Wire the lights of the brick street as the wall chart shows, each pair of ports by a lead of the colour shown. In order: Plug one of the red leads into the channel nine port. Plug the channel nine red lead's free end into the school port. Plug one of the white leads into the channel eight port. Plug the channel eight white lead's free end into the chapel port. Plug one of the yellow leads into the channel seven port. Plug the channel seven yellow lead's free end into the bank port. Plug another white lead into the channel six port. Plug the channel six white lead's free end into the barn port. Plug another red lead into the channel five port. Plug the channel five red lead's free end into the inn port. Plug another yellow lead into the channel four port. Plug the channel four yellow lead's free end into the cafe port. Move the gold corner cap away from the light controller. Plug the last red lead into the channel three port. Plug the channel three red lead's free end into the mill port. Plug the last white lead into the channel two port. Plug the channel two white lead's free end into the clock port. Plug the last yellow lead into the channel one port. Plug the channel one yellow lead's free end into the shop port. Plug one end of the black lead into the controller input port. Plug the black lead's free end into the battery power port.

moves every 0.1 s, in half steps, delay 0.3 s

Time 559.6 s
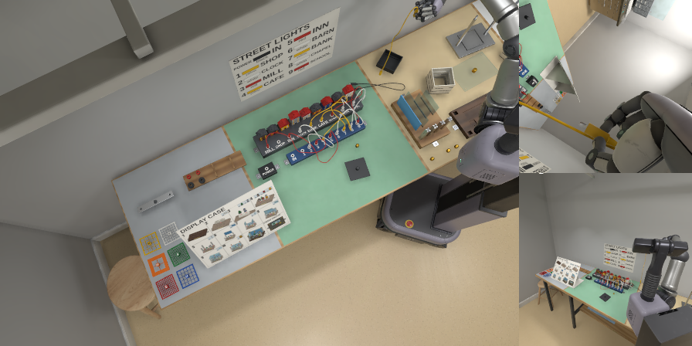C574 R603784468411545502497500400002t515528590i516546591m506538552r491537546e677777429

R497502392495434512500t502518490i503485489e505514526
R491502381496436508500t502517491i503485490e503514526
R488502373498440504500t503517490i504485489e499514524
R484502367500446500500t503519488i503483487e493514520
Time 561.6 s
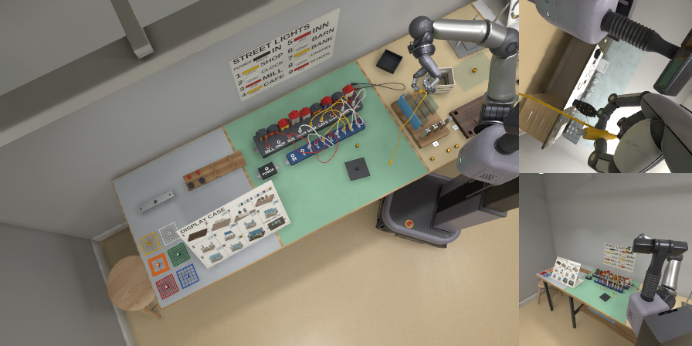C574 R600786395454546424586499448001t512528590i522544591m506538552r491537546e670782435

R500498496502500500500 B501503499
Ri496492494 B504510496
B507520492
Rt505511495 B510529488
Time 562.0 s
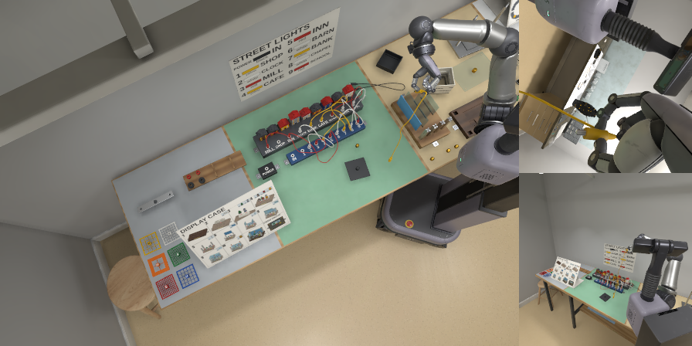C574 R600786395454546424586499448000t513528590i522544591m506537553r491537546e670782435

Ri500491495 B513537484
B516545481
B519551478
Ri497490493 B521556476
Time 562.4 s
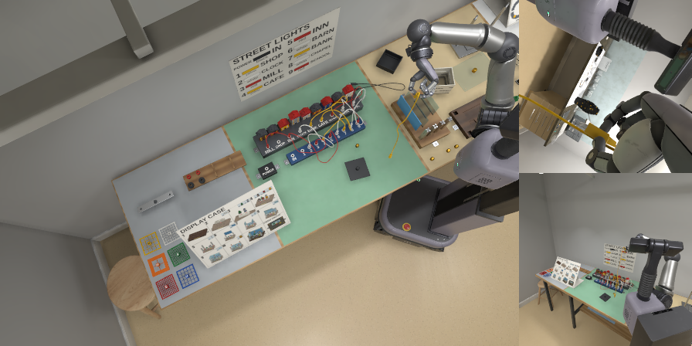C574 R596786390453547425584500446002t515528590i516546591m506537553r491537546e666782428

B522560475
R498500498 B523563474
B523564473
B523563473
